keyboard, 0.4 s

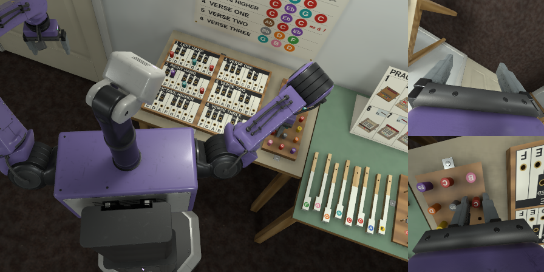R 371 1249 585, -7 98 -20, -94 0 33, 29. L -425 1036 757, 0 100 0, -100 0 -8, 94. Base. Camera 1290, 7 91 41, 100 -8 0

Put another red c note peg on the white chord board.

R> x21
